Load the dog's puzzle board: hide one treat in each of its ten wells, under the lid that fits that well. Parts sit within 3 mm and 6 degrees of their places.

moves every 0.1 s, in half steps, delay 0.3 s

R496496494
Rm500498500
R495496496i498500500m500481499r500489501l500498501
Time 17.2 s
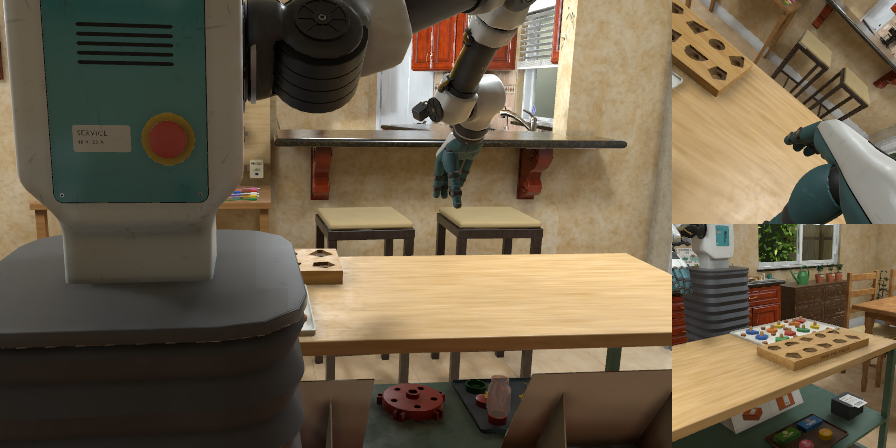C512 R558552568500600500487500599096t515488623i521606624m504606625r487607622l472604602e558459477

Ri496500500m500456485r500458494l502476507
Ri495500500m502445462r502437467l506446496
Rm502459456r503449447l507439468
Ri498500500m502482469r502477457l505461455
Rl501489465
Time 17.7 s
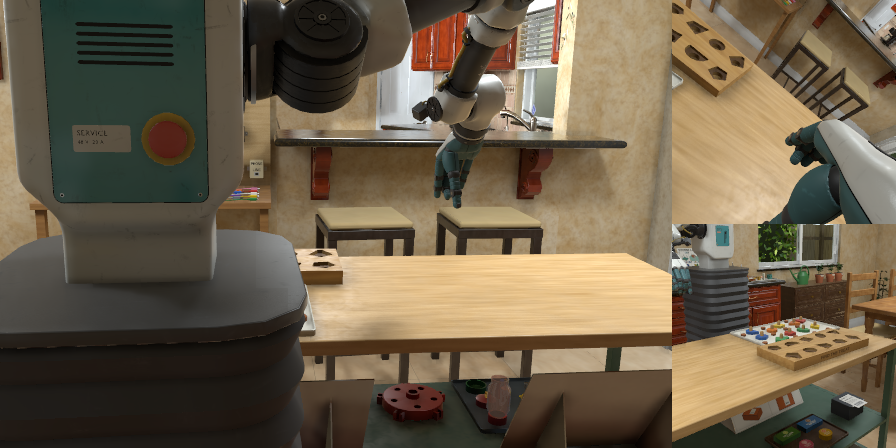C512 R558552568500600500487500599081t515488623i517606624m504561609r488562613l474577609e558458477

Rm500499494r500500496l500500486
Rm500500495r500500498l501500496
Rr500500498l501500498
R499496493m500500499r500500498l501500498
R503494493503502499500r500500498
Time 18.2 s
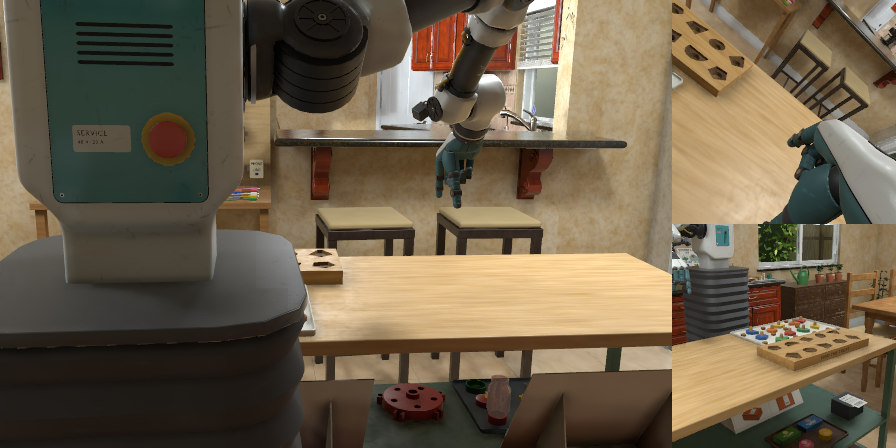C512 R558552568500600500487500599072t515488623i515605624m506543576r490539570l479538563e558458477

R509490493r500500498l500500499
R515488491504502502500
R518486493504502502500r500501499l500501499
R524486490504504502500r500501499
R528484490504506500500
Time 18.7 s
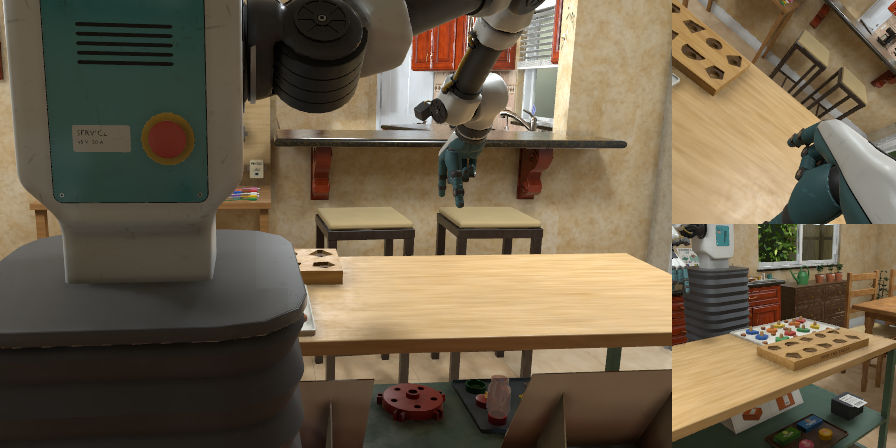C512 R561551568500600501488499599072t515488623i515605624m506543575r490539567l479538561e560460475

R531484487506506500500
R534484486506506500500
R537486485508508501500
R539490484507508503500
R537494483507508503500
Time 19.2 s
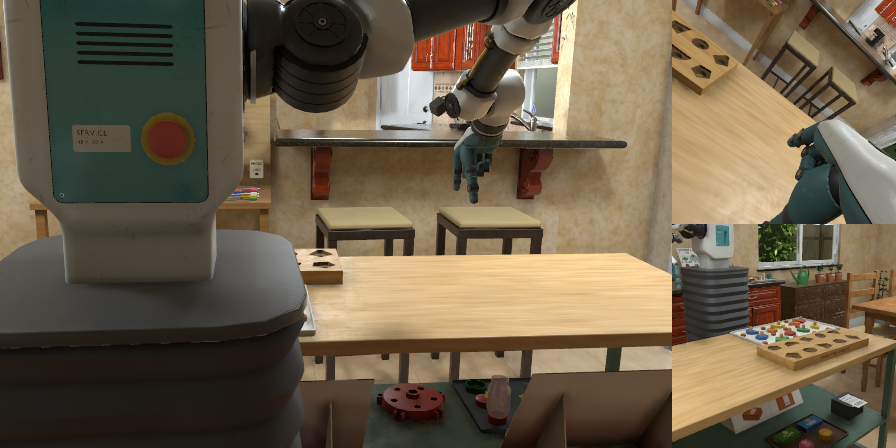C512 R568548566499600505492495600072t515488623i515605624m506543575r490540566l479539560e566465467

R537496485507508503500
R532500485507508503500
R530506485507510505500
R527510487508510506500
R522516490508510506500
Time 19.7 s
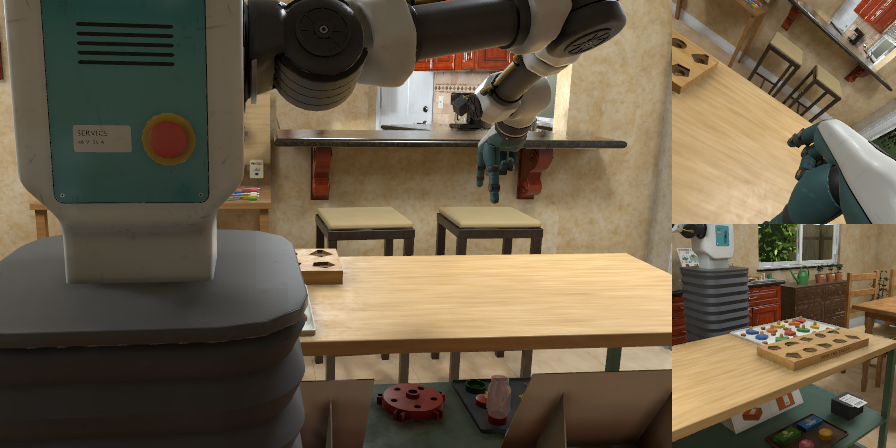C512 R578548563497599512499488599072t515488623i515605624m506543575r490540566l479539560e574477456

R513520495506508507500e504586476
R503526497506508507500e498586488
R494528504507508509500e492590492
R485530511507508509500
R474534515504508510500
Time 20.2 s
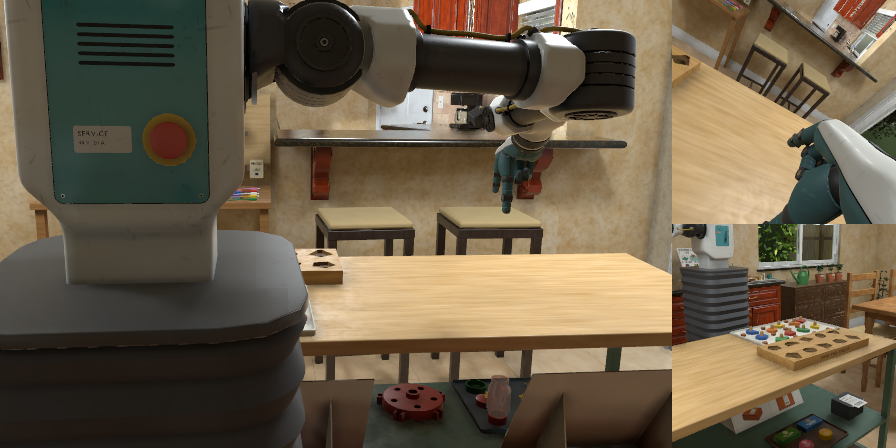C512 R583552562492598518508483598072t515488623i515606624m506543575r490540566l479539560e576498450

R462534523504506510500
R450530531504506510500
R438526539504504510500
R428522543504502510500
R417516548504500512500
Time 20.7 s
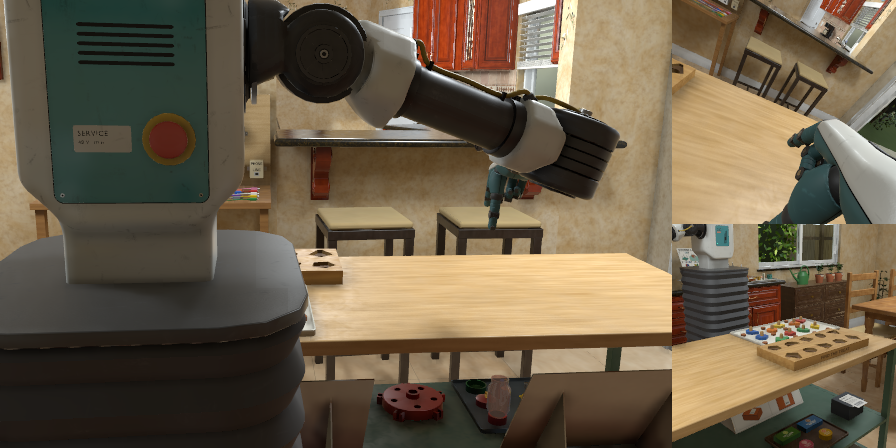C512 R577561567485596523515480597072t515488623i515606624m506543575r490540566l479539560e569523452

R408508553504500512500
R399500555502500510500
R392492557501498509500
R389484553501496507500
R388478551500494504500
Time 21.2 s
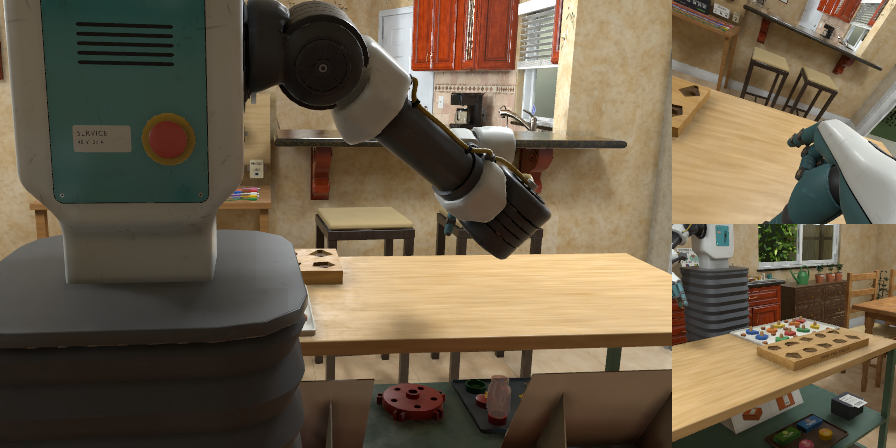C512 R556565580475594525518479596072t515488623i515606624m506543575r490540566l479539560e552542466

R389478547497494501500
R389476542496492498500
R394476536494492493500
R400476527493490491500
R405474521492490488500
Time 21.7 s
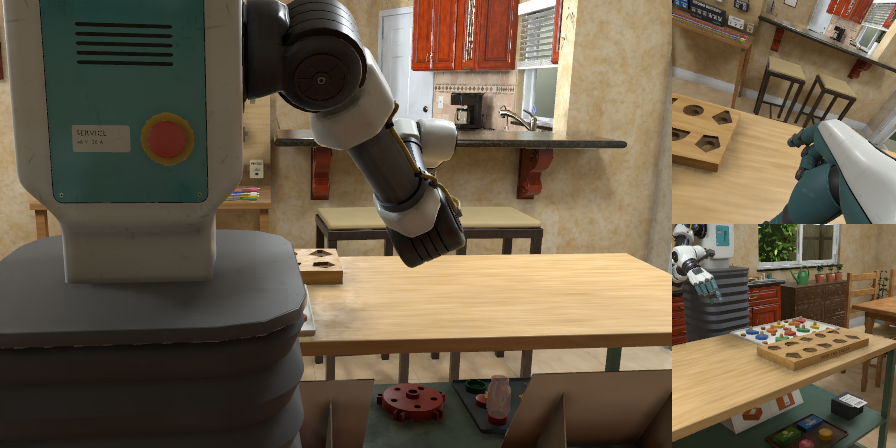C512 R529561592471593523514481597072t515488623i515606624m506543575r490540566l479539560e529548483

R411476515491490485500
R414476509490490483500
R420476505488490482500
R426476501490490483500
R432474497490490483500
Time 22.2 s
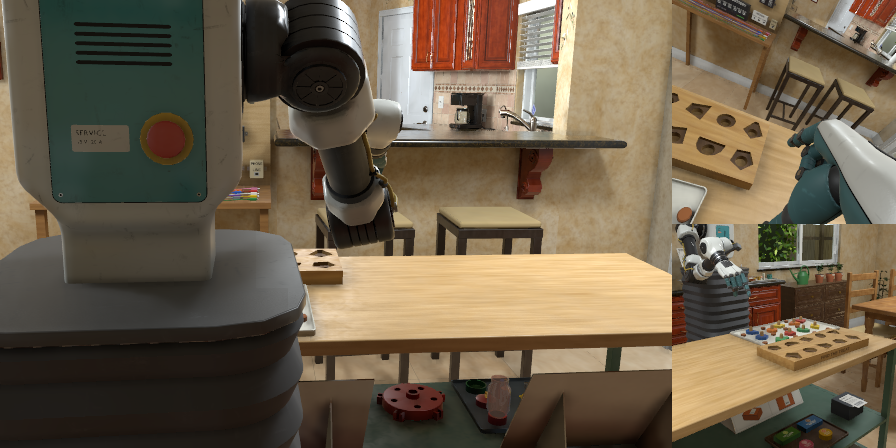C512 R507556598479597514505487599072t515488623i515606624m506543575r490540566l479539560e507545495

R440476494492490484500
R444474494492490484500
R451476492493492486500
R458478491494492489500
R466480492495494491500
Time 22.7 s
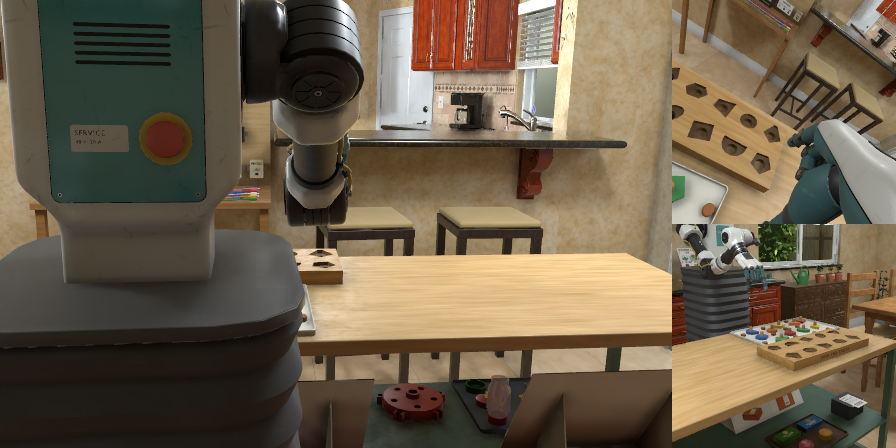C512 R492551598492600504495495600072t515488623i515606624m506543575r490540566l479539560e492539500

R475484492497496492500
R483488495498498495500
R489492495499498497500
hold
hold
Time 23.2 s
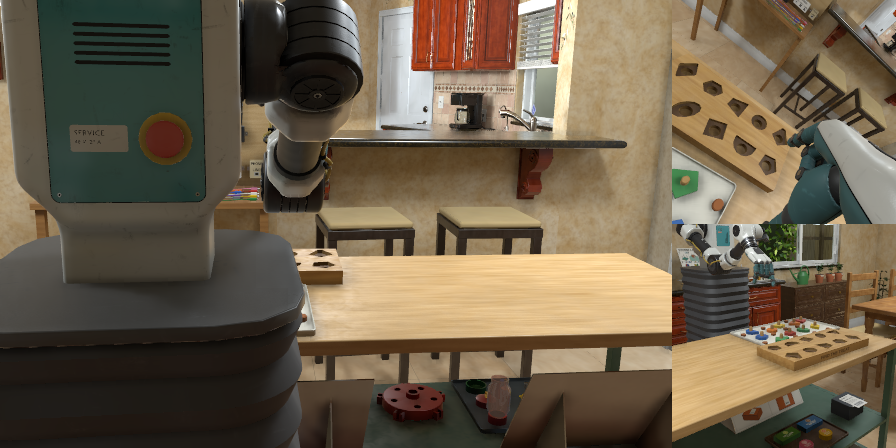C512 R485548596500600500490500600072t515488623i515606624m506543575r490540566l479539560e484536502

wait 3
R497494497
R496492494
hold
hold
R499498497
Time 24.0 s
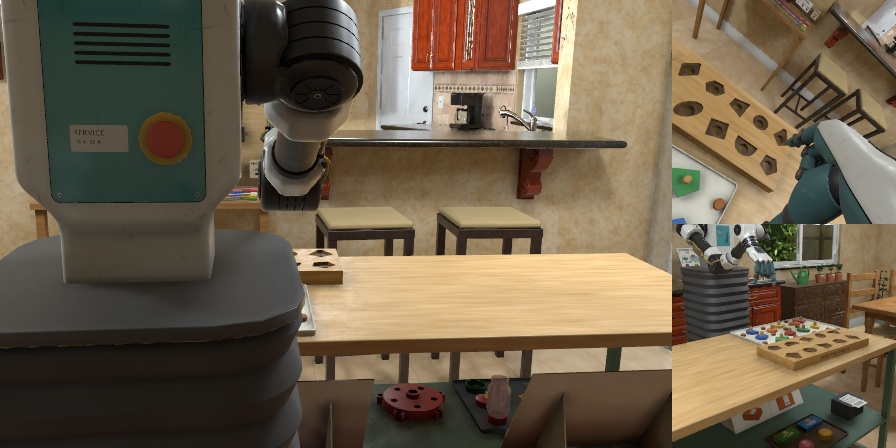C512 R484547596500600500490500599072t515488623i515606624m506543575r490540566l479539560e484535502

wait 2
R499504497e502506501
R499516497e501518503
R497532497e501536503
R496546498e501548503
R496556498e500556500
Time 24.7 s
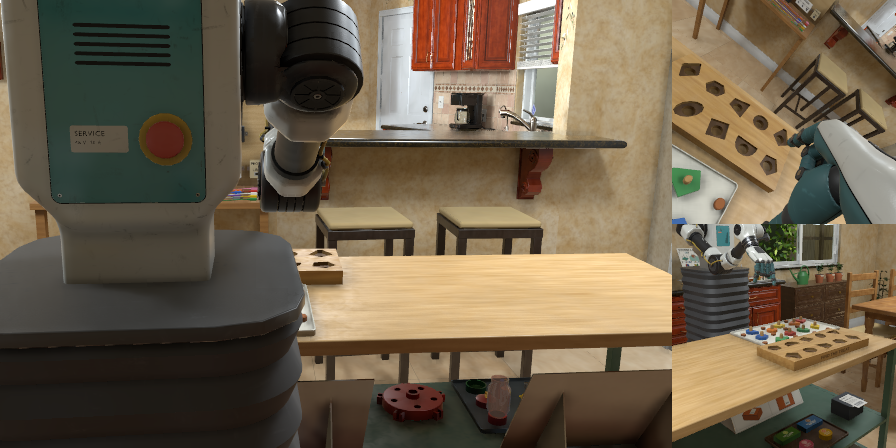C512 R484549596500600500490500599072t515488623i515606624m506543575r490540566l479539560e484537502

R499552497e501554503
R499544497e501550503
R499536497e502546505
R499536497e500546506
R499538497e500548506
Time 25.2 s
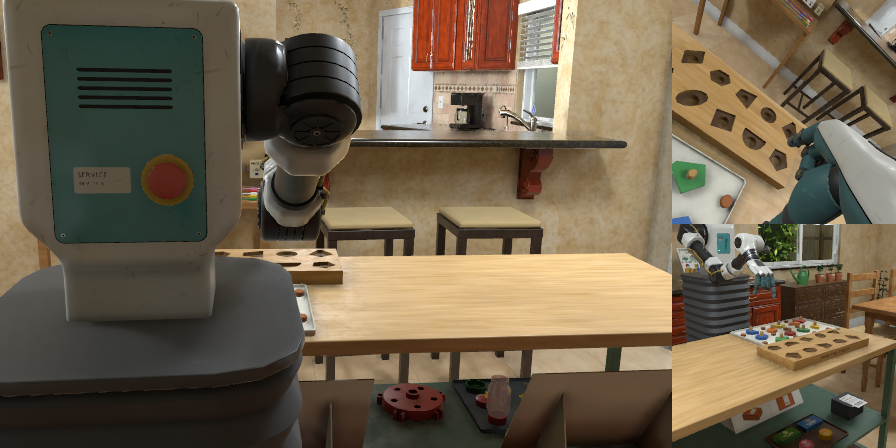C512 R484562596500600500490500599072t515488623i515606624m506543575r490540566l479539560e484550502

R499542497e500550506
R498538499e500548506
R497538497e500548506
R497536497e500548506
R497538497e500550506
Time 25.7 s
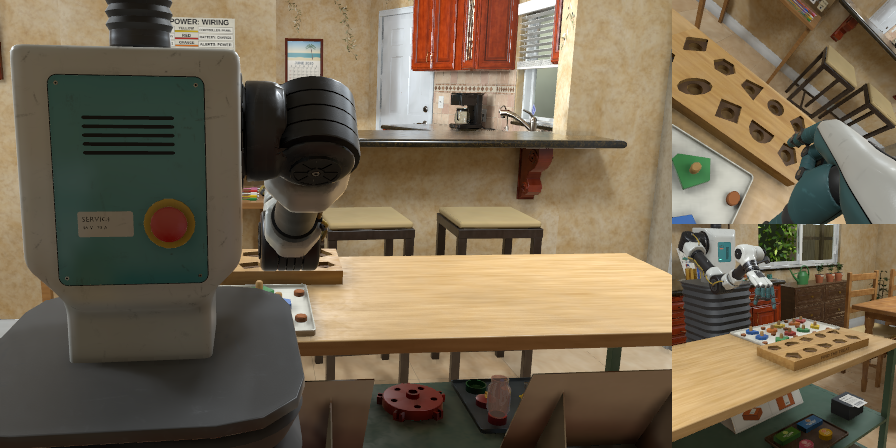C512 R484573596500600500490500599072t515488623i515606624m506543575r490540566l479539560e484562503

R499532497e500548511
R499520497e499540513
Re500522511
hold
hold
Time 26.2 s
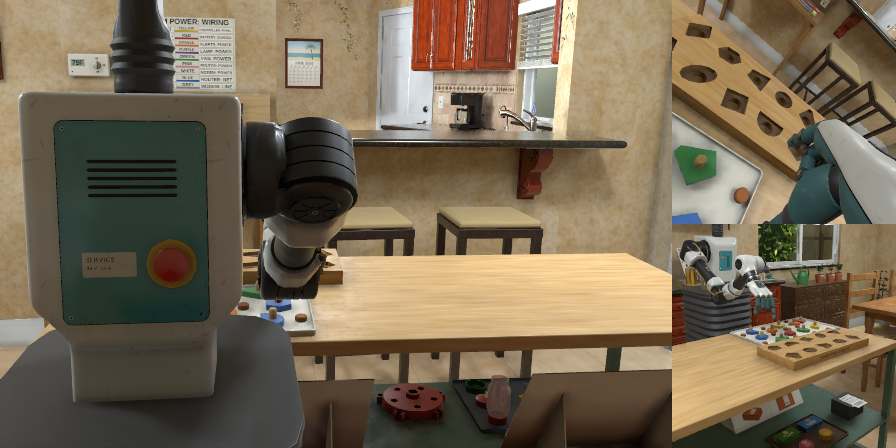C512 R484582596500600500490500599072t515488623i515606624m506543575r490540566l479539560e484574504

R497498497
hold
hold
R499522497t500511501i500489501
R497546497
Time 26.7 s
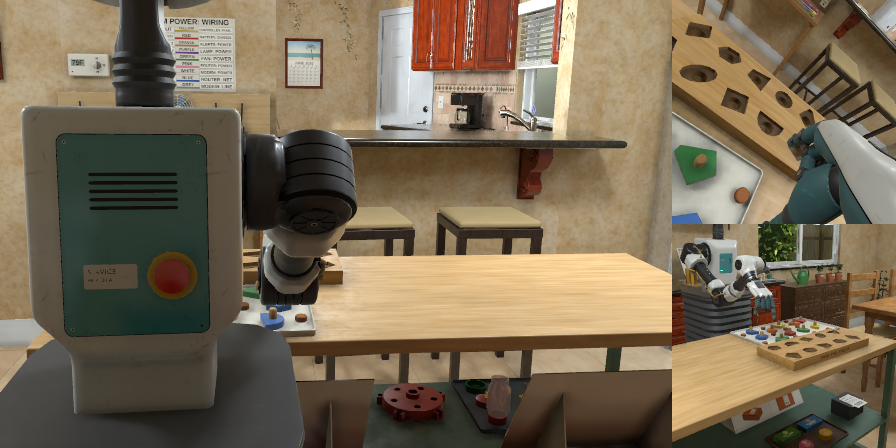C512 R484581596500600500490500599072t515488623i515606624m506543575r490540566l479539560e483574505

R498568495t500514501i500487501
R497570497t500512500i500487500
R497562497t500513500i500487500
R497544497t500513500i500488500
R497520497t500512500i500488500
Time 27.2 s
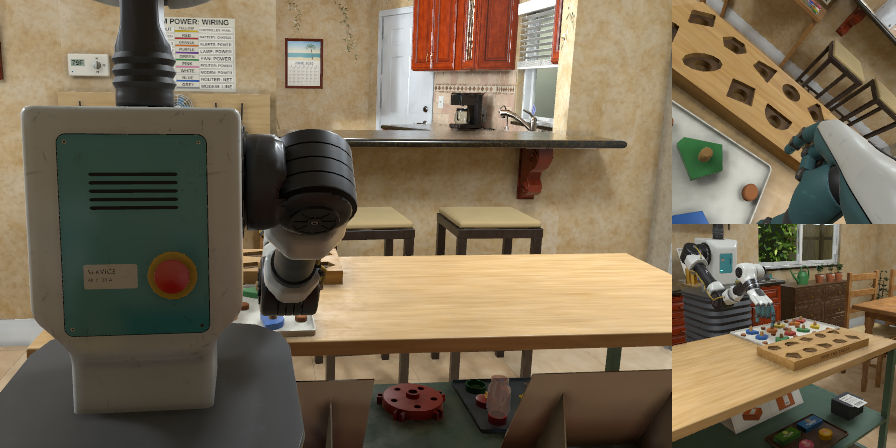C512 R484592596500600500490500599048t515503625i515589625m506543575r490540566l479539560e484580501

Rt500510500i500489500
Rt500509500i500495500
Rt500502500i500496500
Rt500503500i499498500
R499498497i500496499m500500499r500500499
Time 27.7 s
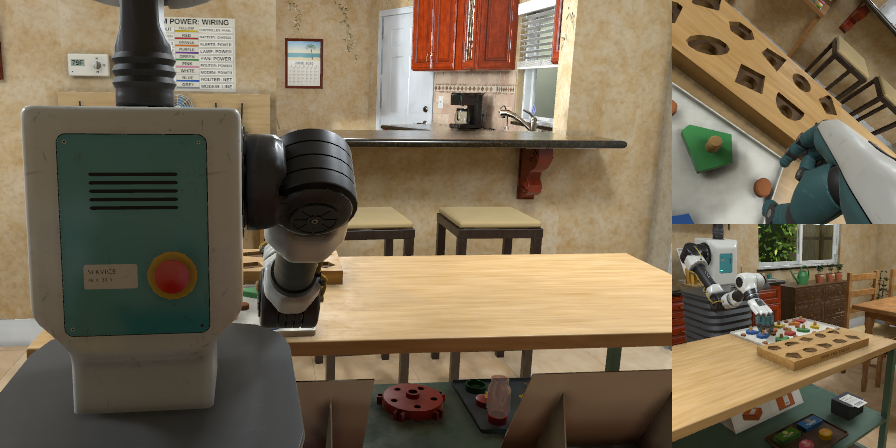C512 R484599595500600500490500599022t515521624i516572625m506543574r490540566l479539560e484582499

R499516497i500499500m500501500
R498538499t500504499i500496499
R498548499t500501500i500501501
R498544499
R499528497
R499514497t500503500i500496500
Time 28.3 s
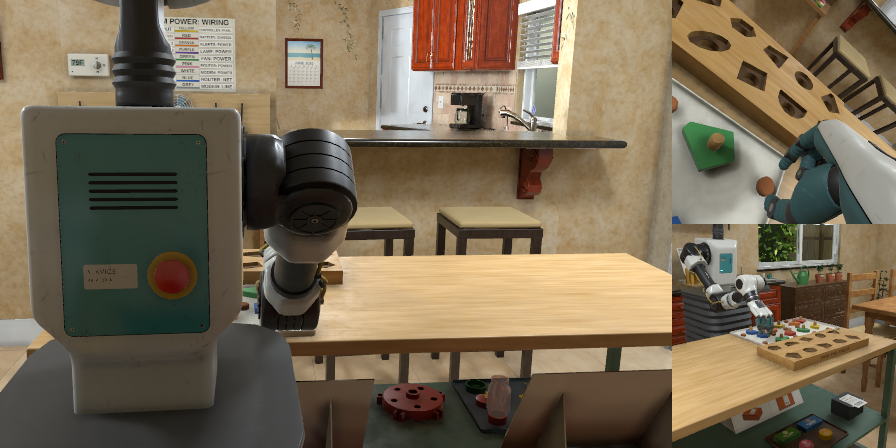C512 R484603596500600500490500599016t515525624i515568625m506544574r490540566l479539560e484584498

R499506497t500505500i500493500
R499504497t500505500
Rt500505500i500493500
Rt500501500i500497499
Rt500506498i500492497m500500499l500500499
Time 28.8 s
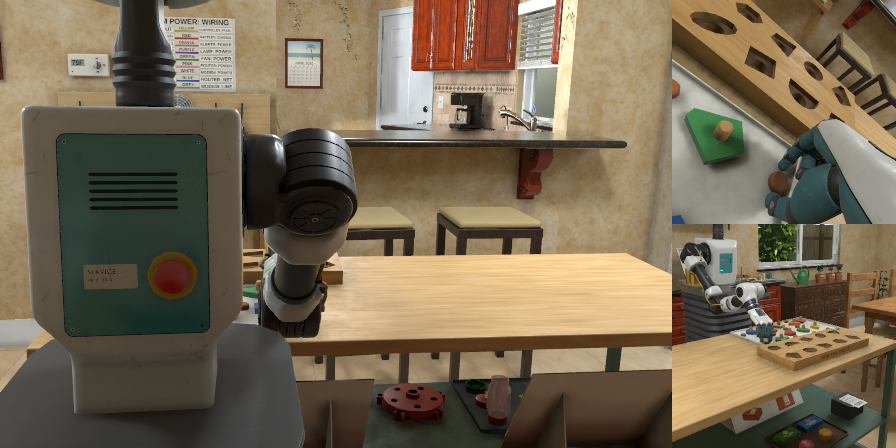C512 R484609596500600500490500599012t515528624i516566626m506544574r490540566l479539560e484585496

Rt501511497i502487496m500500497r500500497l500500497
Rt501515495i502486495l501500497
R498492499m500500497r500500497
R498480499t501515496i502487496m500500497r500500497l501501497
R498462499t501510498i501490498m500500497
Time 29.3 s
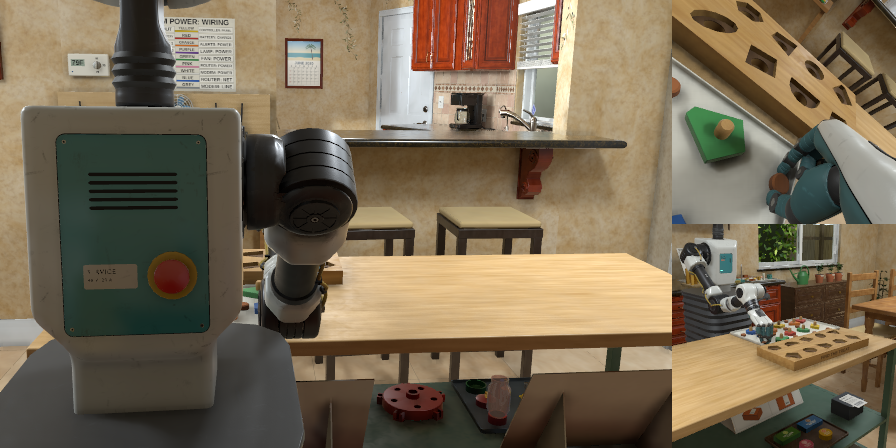C512 R484610596500600500490500599009t515529624i516562625m506544573r490540564l479539558e484585496

R499442497t501506499i501494499m500500497r500500497l500500498
R499430497m500500497r500501497l500500498
R499426497m500500497
R497432497m500500497l500501499
R497440497
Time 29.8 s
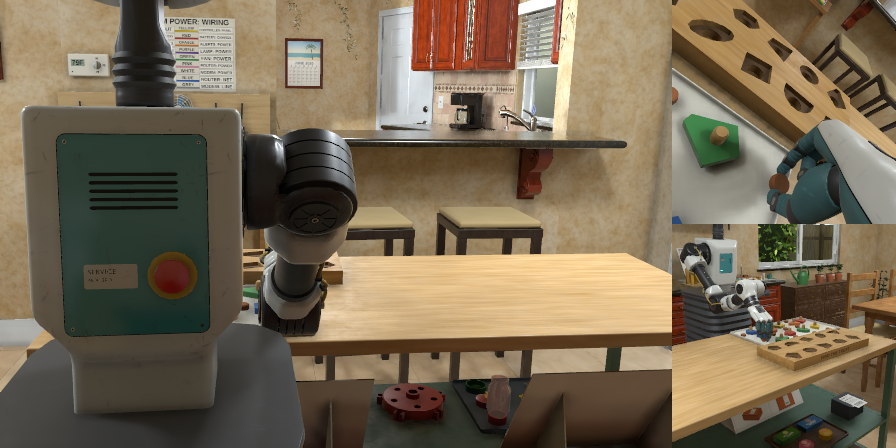C512 R484602596500600500490500599009t515529624i515562626m506545568r490540560l479540554e484583499

R498454499r500502500
R498474499
hold
hold
R499496497 B500499501
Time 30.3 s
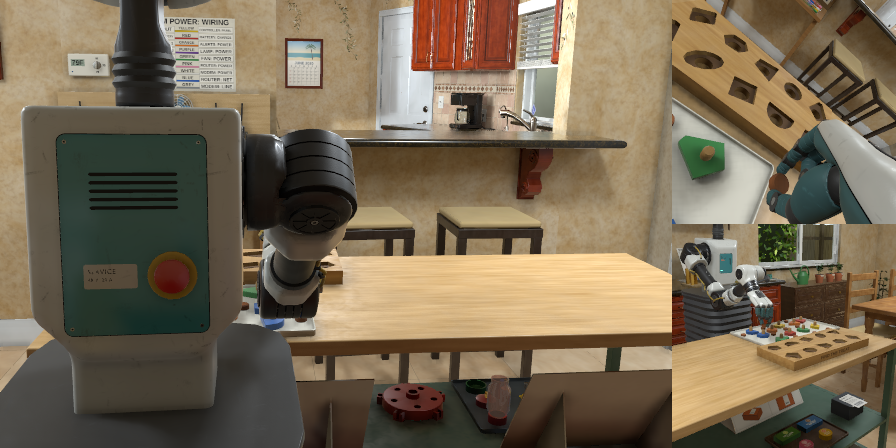C512 R484589596500600500490500599010t515529624i516562626m506545565r490542558l479541553e483578502

B499496506
B497491515
B495485524
B494479533
B492473541
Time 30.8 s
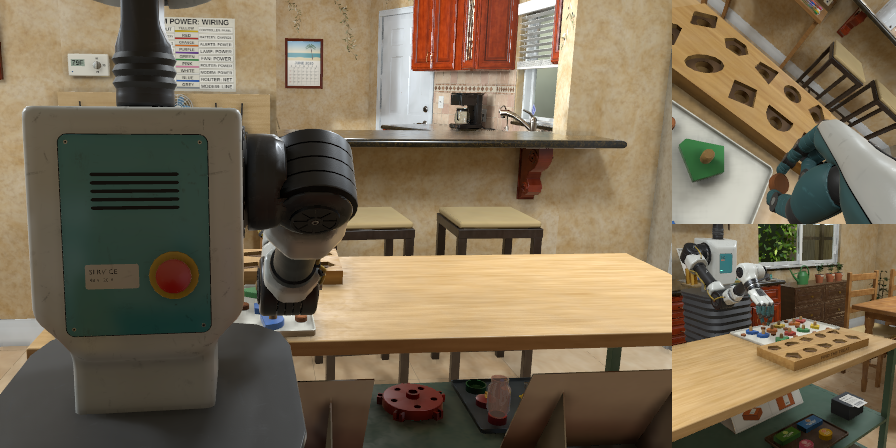C512 R482589596500600500488500599010t515529624i516562626m506545565r490542558l479541553e484578503

B491468549
B490463556
B489459563
B488455570
B488453574
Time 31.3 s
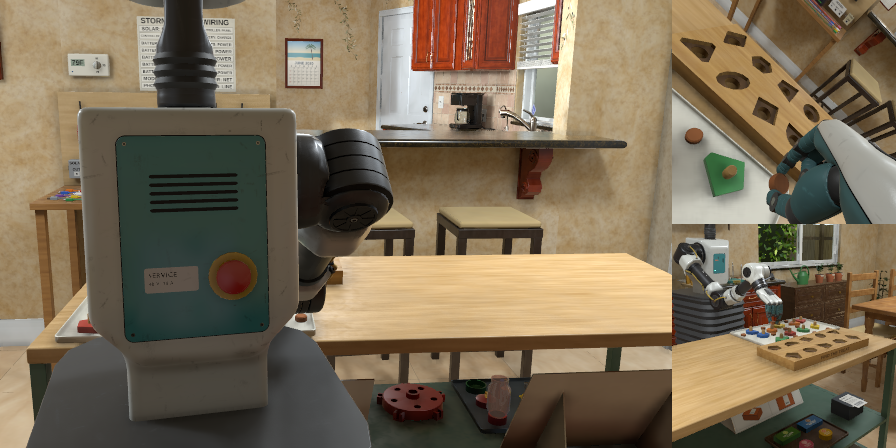C512 R470589597500600500473500596010t515529624i516562626m506545565r490542558l479541553e486578505

B488449578
B487447582
B486445585
B486445586
B487445584
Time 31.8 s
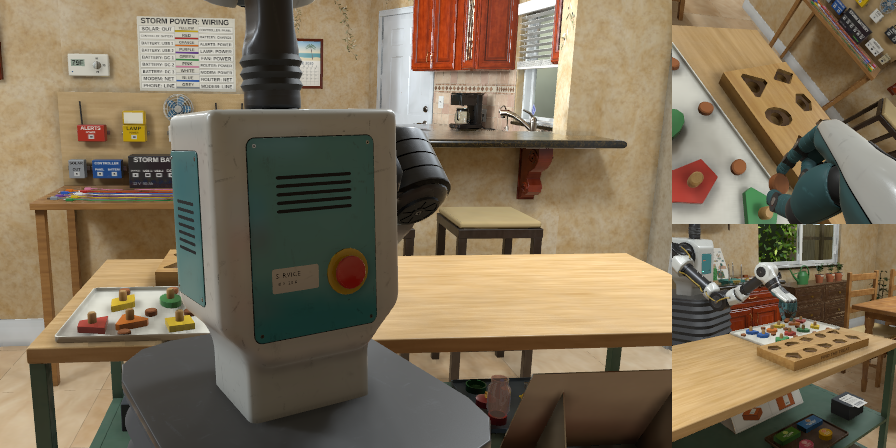C512 R449589595500600500448500585010t515529624i516562626m506545565r490542558l479541553e489578511

B487445583
B487446582
B487449580
B488452575
B488454571
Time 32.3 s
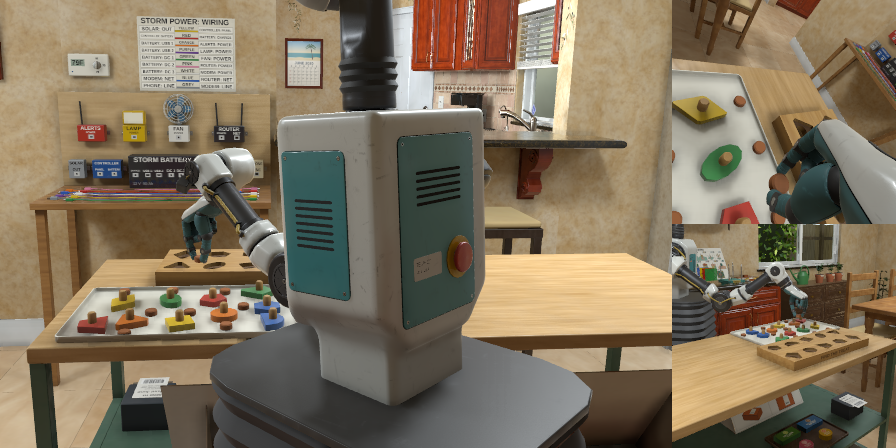C512 R427589585500600500425500566010t515529624i516562626m506545565r490542558l479541553e490578517

B489458565
B490463558
B491467551
B492472544
B493478535
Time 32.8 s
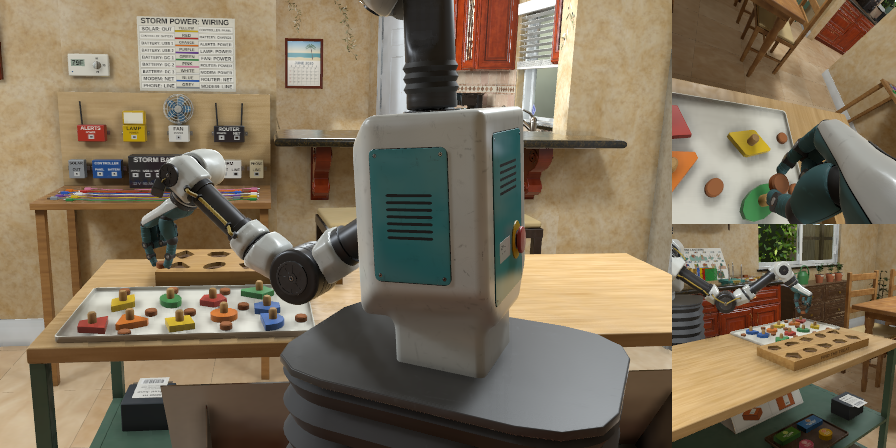C512 R412589573500600500411500545010t515529624i516562626m506545565r490542558l479541553e490578522

B495484525
B497489517
B498494508
hold
hold
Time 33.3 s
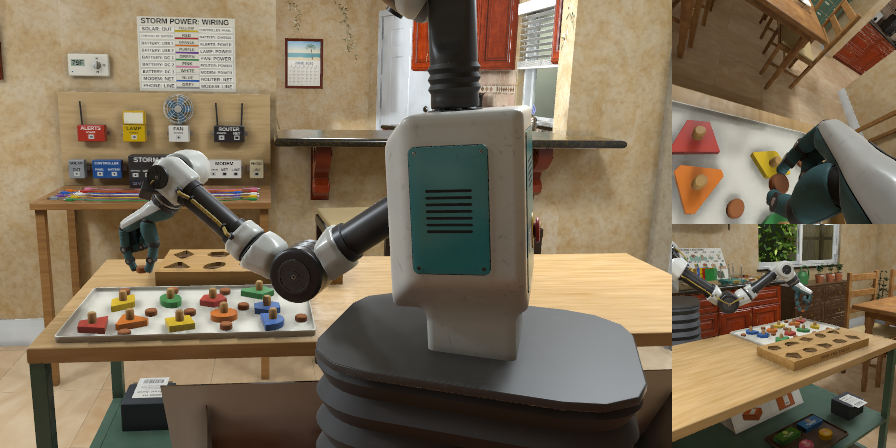C512 R406589566500600500406500534010t515529624i516562626m506545565r490542558l479541553e489578524

hold
hold
R518498519
R537500541
R560504569
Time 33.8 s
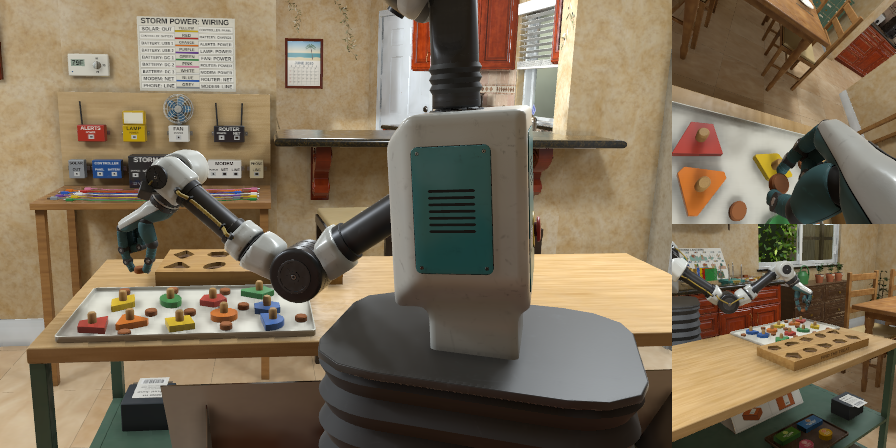C512 R406589566500600500406500534010t515529624i516562626m506545565r490542558l479541553e490578525

R575508584500502500500
R582508593
R584506594500502500500
R582506593
R581506592500502500500
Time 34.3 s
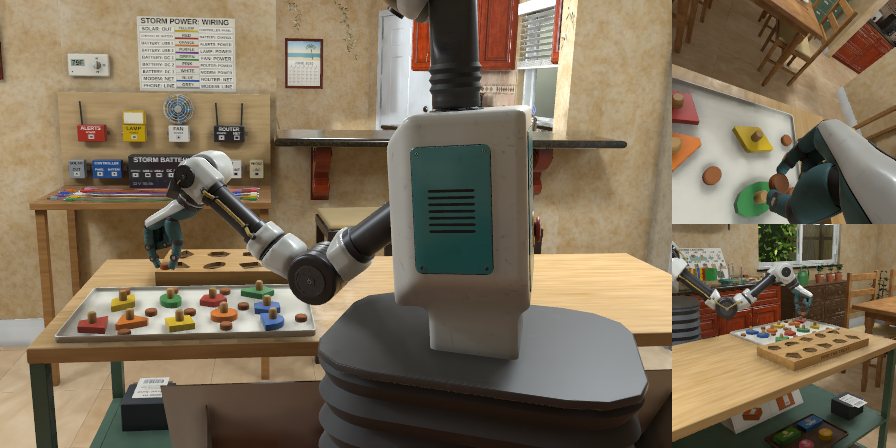C512 R420591582500600500406500535010t515529624i516562626m506545565r490542558l479541553e500583539

R582506593
R582506595500502500500
R583506596
R581506592500502500500
R574504583
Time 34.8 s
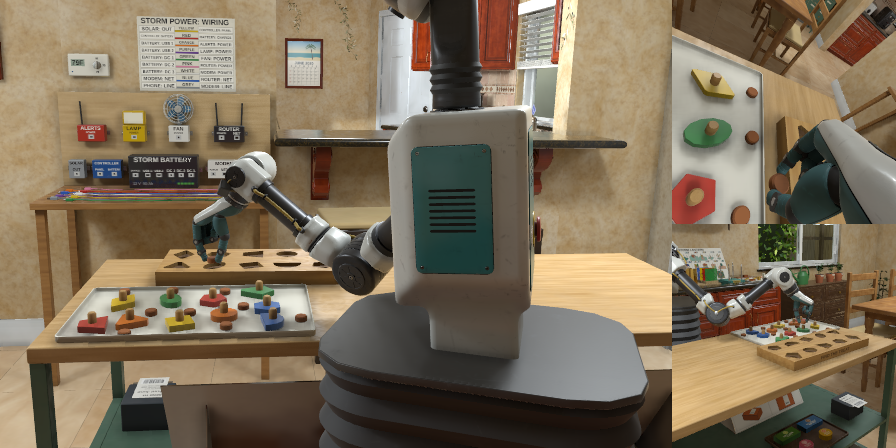C512 R440593605500600500407500536010t515529624i516562626m506545565r490542558l479541553e522582561

R560504569
R543502548
R529500529
R516498513502502501500
hold
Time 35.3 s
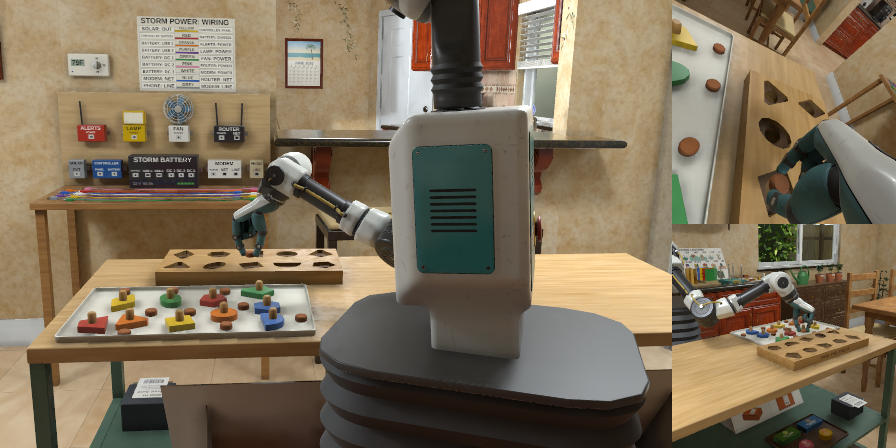C512 R456595624500600500407500537010t515529624i516562626m506545565r490542558l479541553e540574574

hold
hold
R487496499
R474500500
R474516500
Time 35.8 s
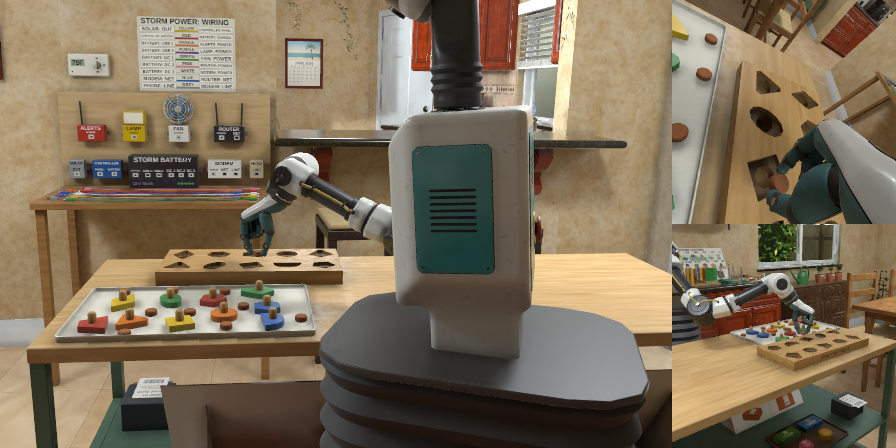C512 R458595626500600500407500538010t515529624i516562626m506545565r490542558l479541553e543573575

R487534499t501505499i500496499
R499538497500500500500t500502500i500499500
R503532497t500499500i500501500
R502518496t500497500i500503500
R502508496t500495500i500505500
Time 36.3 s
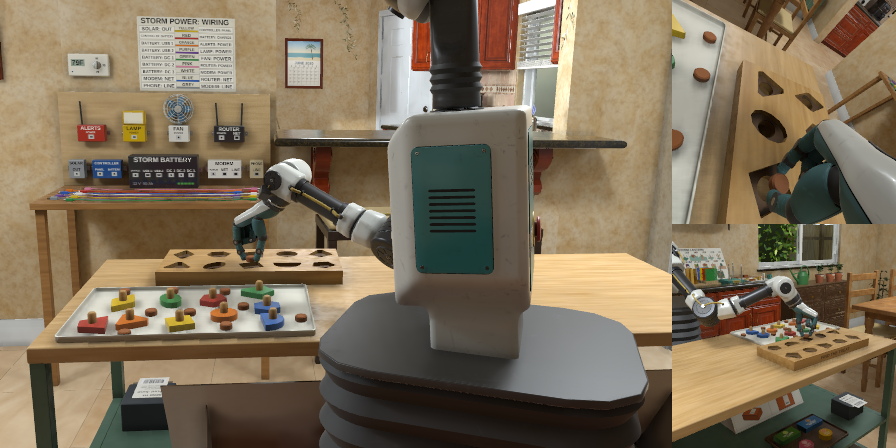C512 R453601627500600500407500537010t515529625i515563626m506545565r490542558l479541553e537576572

R501500498t500494500i500507500m500499503r500498503l500500502
Rt500498500i499507500m500499505r500498504l500500503
Rt500498500i499506499m500500504r499500504l500499503
Ri499505499m500501504r499501503l500500503
R502498496m500501503r500500502l500500502
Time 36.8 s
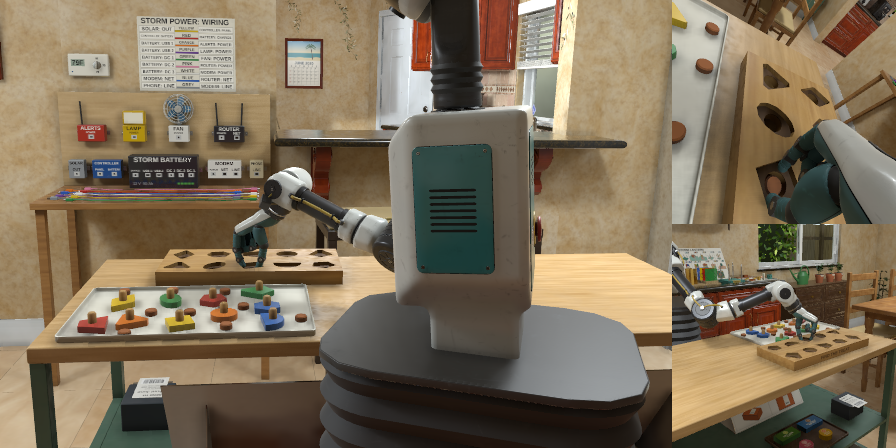C512 R454604627500600500407500537017t515524624i516568626m506544568r490541561l478541555e537577571

R502492496m500500502r500500502l500500502
R502480496t500502500i500500501m500499503r500499502l501499502
R499458493500498500500t501507499i501494500m500499500r500499500l501499500
R495436485500494500500t502512497i502489498m500500497r500500497l501500498
R492436468500486500500t500497500i500500501m500500501r500500501l500500501
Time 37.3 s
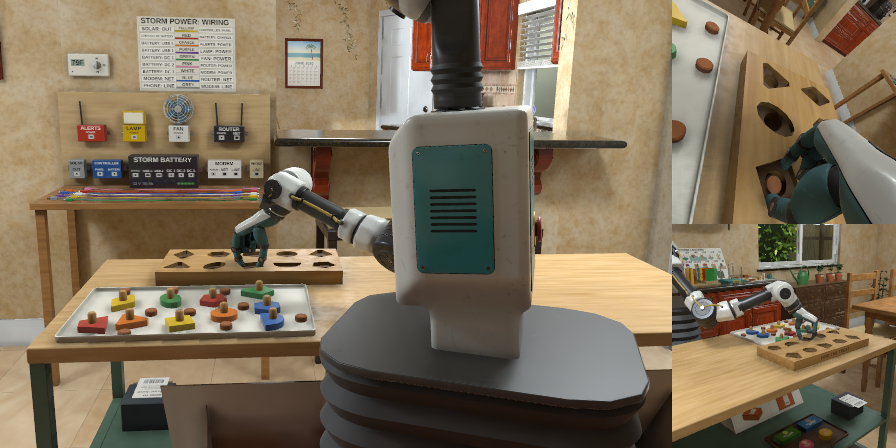C512 R454603627500600500407500538018t514525624i515571625m506544572r490541565l478540558e537577571

R486454446500476500500i499504501
R478476423500466500500m500500502r500500502l500500502
R469488403500456500500m500500501r500500501l500500501
R467500397500454500500m500500501
R470514405499458502500
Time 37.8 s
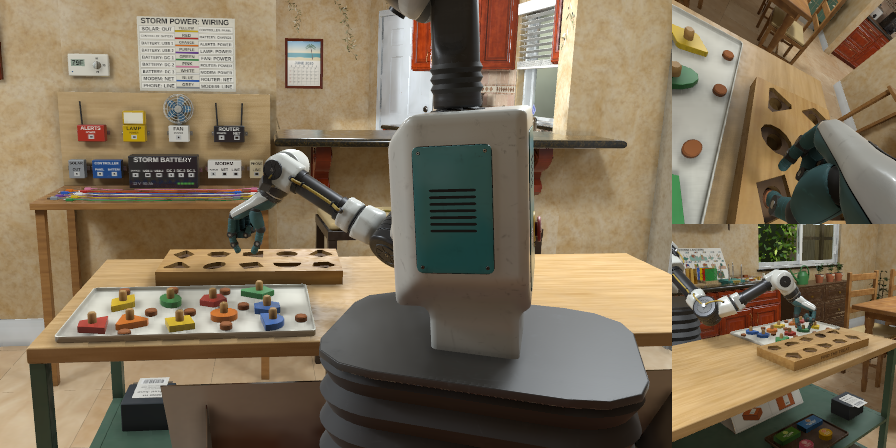C512 R451592618500600500403500523016t515525624i515569625m506543573r490541566l478539559e535575572

R479524426499468502500
R487528449500478500500
R492522468500486500500
hold
R500502494
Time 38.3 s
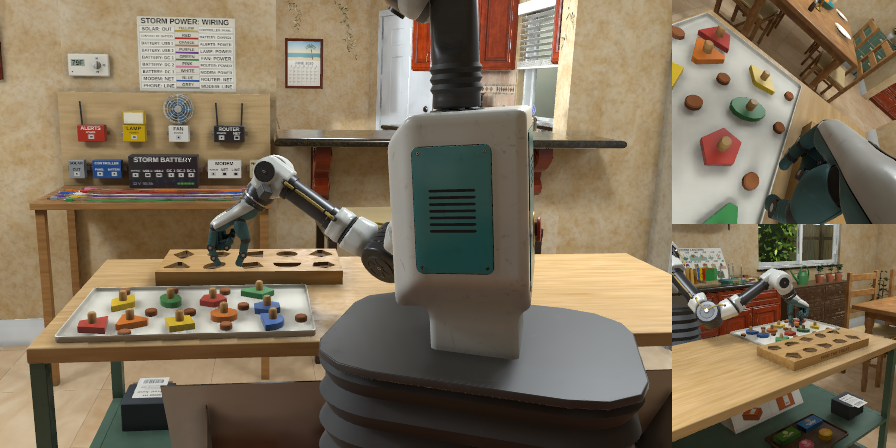C512 R444597598500600500400500493018t515524624i515569625m506543574r490541566l478539560e531581566

hold
hold
R501520498
R501542498
R501552498
